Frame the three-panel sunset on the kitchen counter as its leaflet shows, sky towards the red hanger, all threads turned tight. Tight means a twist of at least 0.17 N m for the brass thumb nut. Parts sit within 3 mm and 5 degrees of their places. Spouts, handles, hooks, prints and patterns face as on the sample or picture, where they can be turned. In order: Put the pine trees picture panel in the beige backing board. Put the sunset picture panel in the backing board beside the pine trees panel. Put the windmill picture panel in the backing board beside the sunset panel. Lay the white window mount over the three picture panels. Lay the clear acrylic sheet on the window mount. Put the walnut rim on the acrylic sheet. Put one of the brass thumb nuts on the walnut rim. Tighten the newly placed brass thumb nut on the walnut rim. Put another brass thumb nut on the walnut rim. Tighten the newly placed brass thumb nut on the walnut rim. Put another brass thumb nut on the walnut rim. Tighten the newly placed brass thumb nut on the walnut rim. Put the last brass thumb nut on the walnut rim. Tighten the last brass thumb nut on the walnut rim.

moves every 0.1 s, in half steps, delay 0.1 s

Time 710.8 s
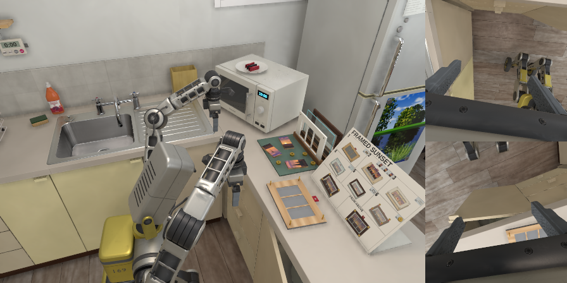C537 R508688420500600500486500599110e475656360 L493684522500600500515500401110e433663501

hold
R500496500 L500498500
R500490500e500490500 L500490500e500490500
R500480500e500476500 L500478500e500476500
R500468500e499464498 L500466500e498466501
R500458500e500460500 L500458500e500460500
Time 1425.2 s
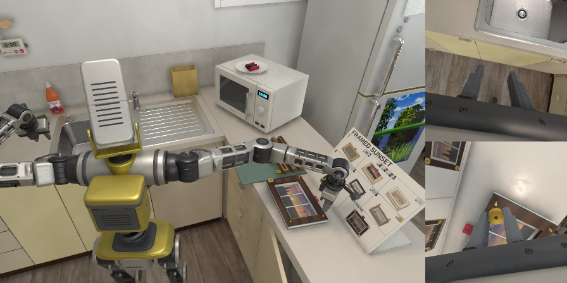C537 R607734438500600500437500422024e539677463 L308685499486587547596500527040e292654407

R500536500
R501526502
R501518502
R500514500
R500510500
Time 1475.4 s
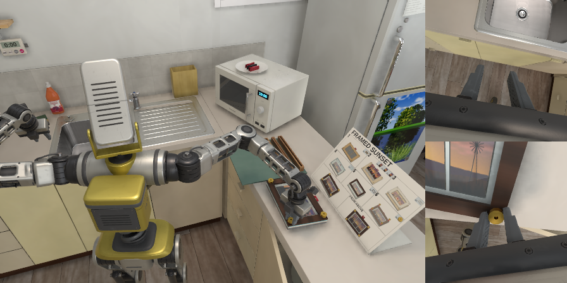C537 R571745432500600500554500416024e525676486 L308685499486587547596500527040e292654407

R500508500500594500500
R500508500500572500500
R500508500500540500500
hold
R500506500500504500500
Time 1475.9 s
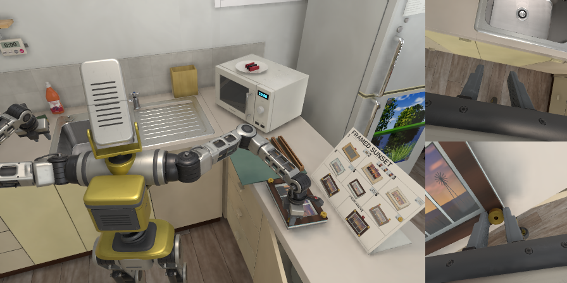C537 R571745431500600500488500401024e525675485 L308685499486587547596500527040e292654407

hold
R500506500501504502500
R500506500501512502500
R500506500500522500500
R500506500500528500500
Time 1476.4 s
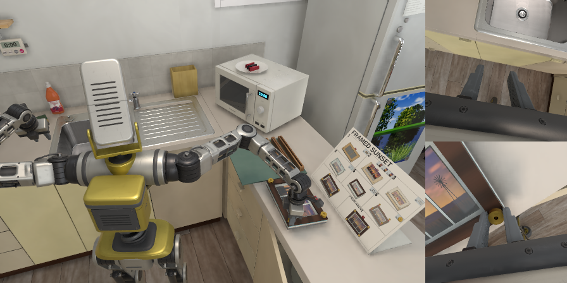C537 R571745431500600500484500401024e526675485 L308685499486587547596500528040e292654407

R500506500500528500500
R500506500500518500500
hold
hold
R500506500500502500511
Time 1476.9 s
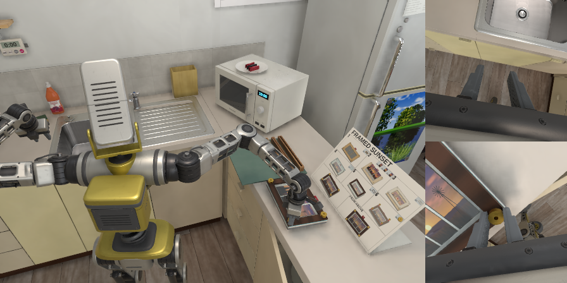C537 R571745431500600500468500405024e526675485 L308685499486587547596500528040e292654407

hold
hold
hold
hold
R500496500
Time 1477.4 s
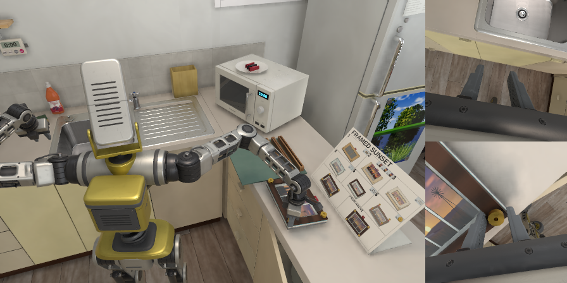C537 R571746431500600500467500406035e526675485 L308685499486587547596500527040e292654407

R500490500
R501480502500498500500
R501474502500496500505
R505470502500486500500
R512468502500472500500
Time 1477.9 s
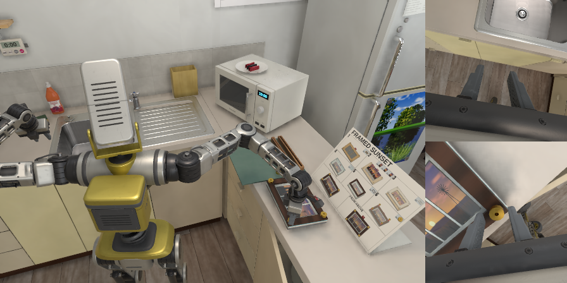C537 R571741432500600500470500405040e525674486 L308685499486587547596500527040e292654407

R517474504501458502500
R522480506501446502500
R525486509500434500500
R527490508500426500500
R527494506500422500500
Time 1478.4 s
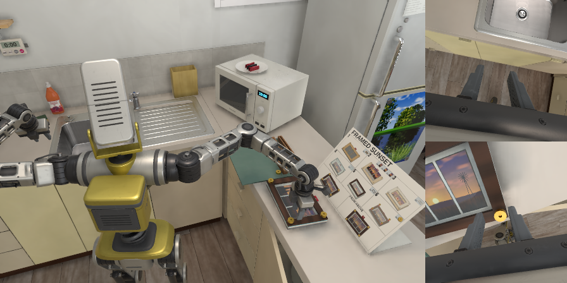C537 R577735433500600500518500402040e526673485 L308685499486587547596500527040e292654407

R527496506500422500500
R525498509502424499500e509494490
R525498509502424499500e509492490
R523498508500422500500
R523498508499422498500
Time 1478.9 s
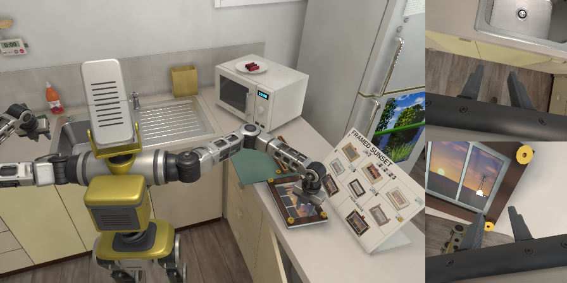C537 R584734435499600500579501439040e529672481 L308685499486587547596500528040e292654407

R523500508500422500500
R523502508500422500500
R522502506502424499500
R522502506502424499500
R520502507500422500500
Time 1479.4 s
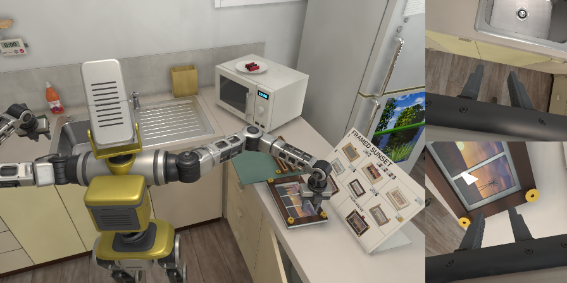C537 R590734437500600500600500507040e531673479 L308685499486587547596500527040e292654407

R520502507500422500500
R519502505500424500500
R521504504500424500500e511494484
R521504504500422500500e507494486
R521502504500422500500
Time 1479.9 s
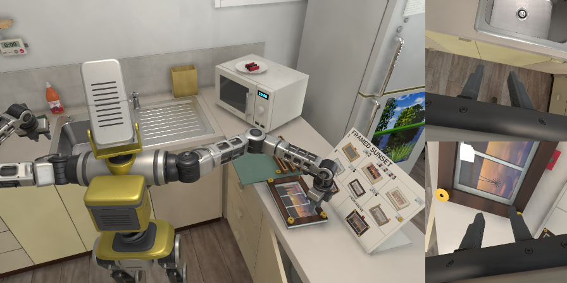C537 R596735438499600500570500572040e534673475 L308685499486587547596500527040e292654407

R520500502500422500500
R520502502502422499500
R522502499502424499500
R522500499500424500500
R522498499499424498500
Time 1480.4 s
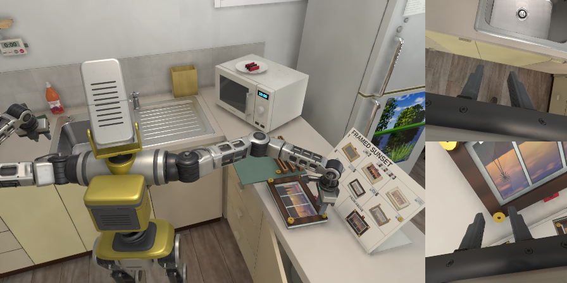C537 R602735439499600500504500600040e537674470 L308685499486587547596500527040e292654407

R522498499499428498500
R519500498500440500500
R514500498500452500500
R510498498500466500500
R506498499500480500500
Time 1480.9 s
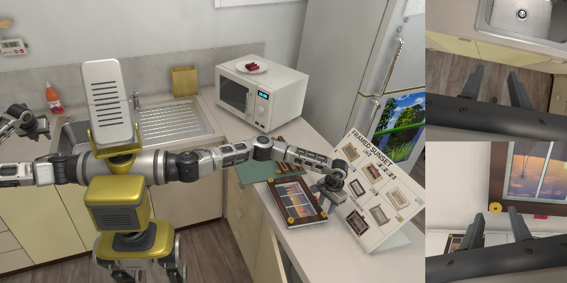C537 R606735438500600500450500586040e539674464 L308685499486587547596500527040e292654407

R502500499500492500500
hold
hold
hold
R500504500
R500510500
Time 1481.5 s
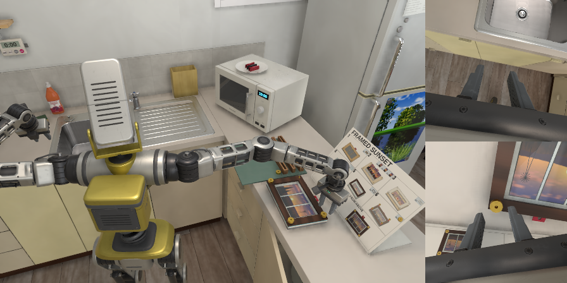C537 R607735438500600500445500583040e539674463 L308685499486587547596500527040e292654407

R500522500
R500530500
R498532501
R498532501e501502497
R500524500
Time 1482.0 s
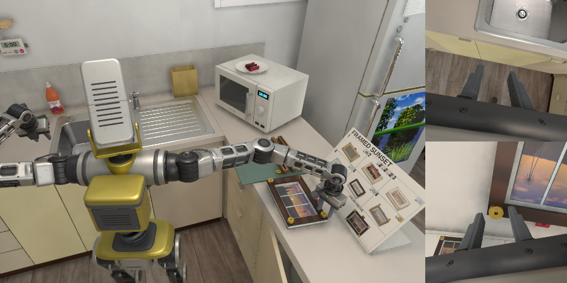C537 R607742438500600500445500583040e540676463 L308685499486587547596500527040e292654407

R500514500
R500506500
hold
hold
R500500500502500499494
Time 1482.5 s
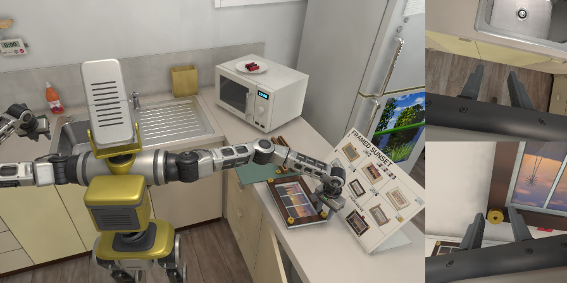C537 R607745438500600500445500583040e540677462 L308685499486587547596500528040e292654407

hold
R500500500500500500494
hold
R500500500500500500494
hold
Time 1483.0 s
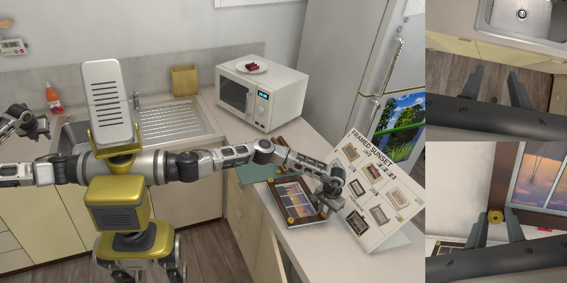C537 R607745438500600500445500583024e540677462 L308685499486587547596500527040e292654407

R500500500500498500494
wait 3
R500502500500516500500
R500504500500534500500
R500506500500542500500
R500506500500540500500
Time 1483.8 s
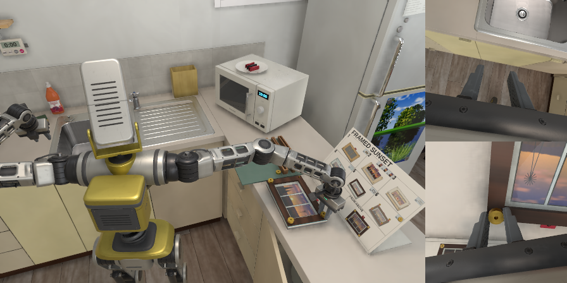C537 R607745438500600500454500589024e540677462 L308685499486587547596500527040e292654407

R500506500500526500500
hold
hold
R500506500500514500500
R500506500500526500500
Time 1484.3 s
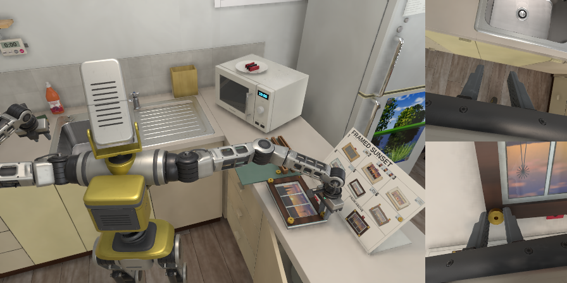C537 R607745438501600500470500595024e540677462 L308685499486587547596500527040e292654407

R500506500500530500500
R500506500501528502500
R500506500501518502500
hold
hold
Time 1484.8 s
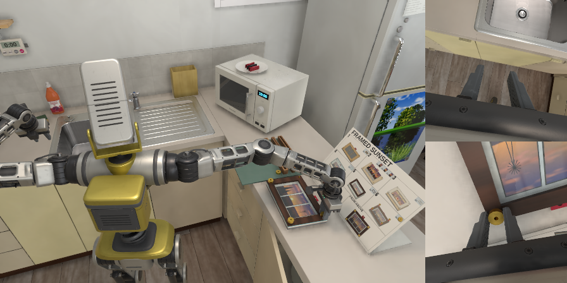C537 R607745438500600500490500600024e540677462 L308685499486587547596500528040e292654407

R500504500500512500500
R500506500500522500500
R500506500500528500500
R500506500500528500500
R502506499500518500500
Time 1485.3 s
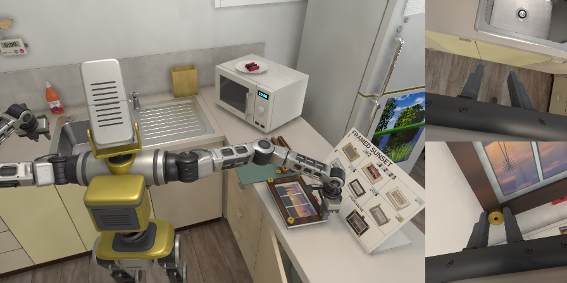C537 R607745438500600500503500600024e540678462 L308685499486587547596500528040e292654407

hold
hold
R500504500500504500511
hold
R502504499
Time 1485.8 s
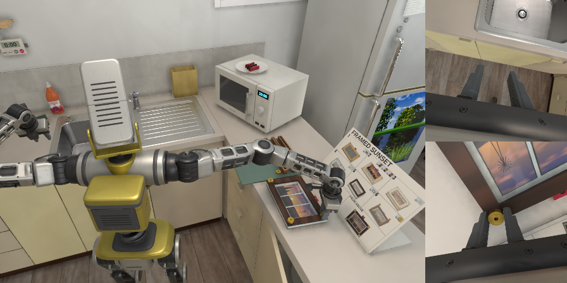C537 R606745438500600500510500600035e540678462 L308685499486587547596500527040e292654407

hold
R500500500
R500496500
R501490502
R499482503
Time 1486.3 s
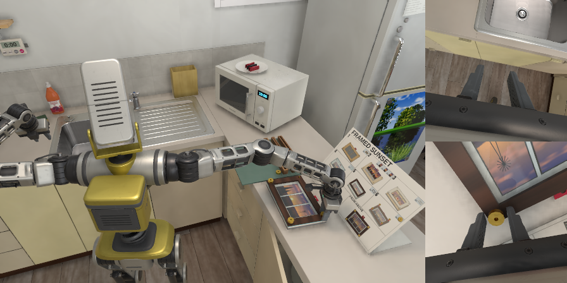C537 R607746438500600500511500599035e540678462 L308685499486587547596500527040e292654407

R497474508500500500505
R490470522500498500500
R482470540500496500500
R470474563500494500500e470484561
R462482579500492500500e462484569
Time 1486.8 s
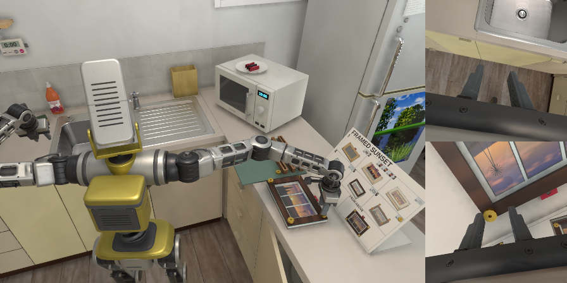C537 R605739443500600500510500600040e537676468 L308685499486587547596500528040e292654407

R456488595500492500500e453490573
R454494605498490501500e444496572
R450498611498488501500e441494569
R450500611501488502500
R449500609501490502500
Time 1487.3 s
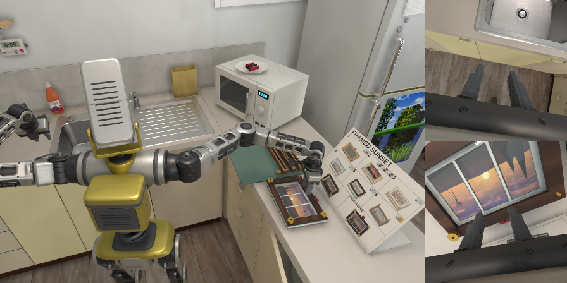C537 R593736469500600500500500600040e523673488 L308685499486587547596500528040e292654407

R448504607500488500500
R449510605500488500500
R452514601500490500500
R458514585501490502500
R466512567501492502500e471498515
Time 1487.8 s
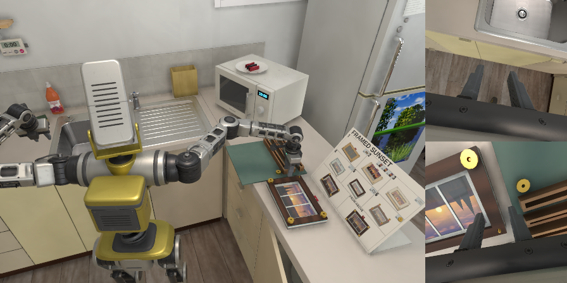C537 R580737498500600500490500600040e508674500 L308685499486587547596500527040e292655407

R476510545
R485506526500498500500
R494504511500498500500
hold
R500500500
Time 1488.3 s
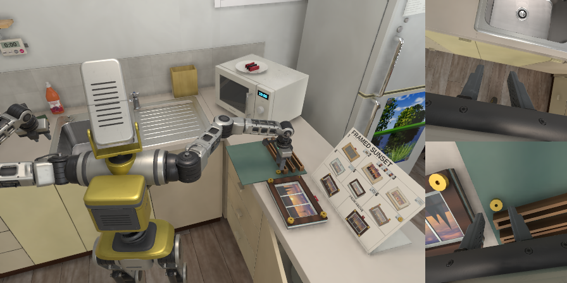C537 R574740510500600500486500599040e503674502 L308685499486587547596500527040e292654407

hold
hold
R500508500
R500518500
R499530498
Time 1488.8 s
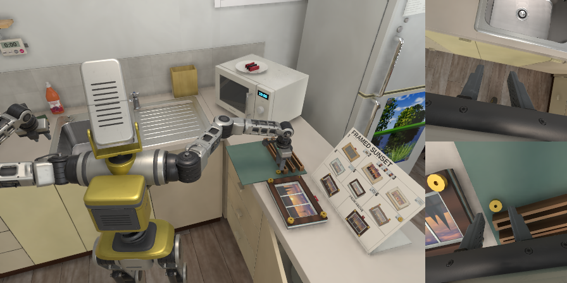C537 R574741510500600500486500599040e503675502 L308685499486587547596500528040e292654407

R499538498
R499538498
R500530500502500499500
R500522500
R500512500
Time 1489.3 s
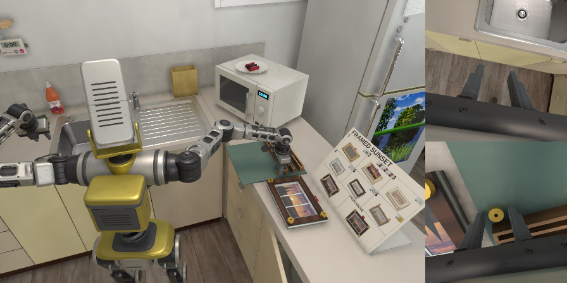C537 R574750509500600500486500599040e503680502 L308685499486587547596500527040e292654407

R500506500
hold
hold
R500500500500500500494
hold
